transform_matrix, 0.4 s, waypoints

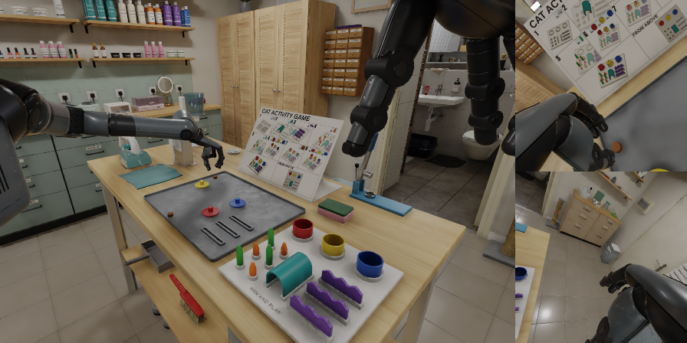R 649 -168 1264, 0 -1 -100, 100 0 0, 96, tips 17 -13 122, 29 106 123, 6 107 125, -18 107 121. L 438 709 921, -1 0 -100, -83 -56 1, 28, tips 17 -25 124, 25 -69 125, 6 -69 125, -13 -40 67. Camera 493 -353 1319, 11 92 -38, 99 -12 -1
right matrix: 0.001 1.000 0.000 0.649 1.000 -0.001 -0.006 -0.168 -0.006 0.000 -1.000 1.264; gripper: 0.096; thumb: 0.017 -0.013 0.122; index: 0.029 0.106 0.123; middle: 0.006 0.107 0.125; ring: -0.018 0.107 0.121
left matrix: 0.562 -0.827 -0.012 0.438 -0.827 -0.562 -0.004 0.709 -0.004 0.012 -1.000 0.921; gripper: 0.028; thumb: 0.017 -0.025 0.124; index: 0.025 -0.069 0.125; middle: 0.006 -0.069 0.125; ring: -0.013 -0.040 0.067

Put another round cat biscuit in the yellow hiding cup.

right matrix: 0.003 1.000 0.000 0.649 1.000 -0.003 -0.005 -0.168 -0.005 0.000 -1.000 1.264
left matrix: 0.562 -0.827 -0.011 0.441 -0.827 -0.563 -0.002 0.706 -0.004 0.010 -1.000 0.883; middle: 0.006 -0.070 0.125
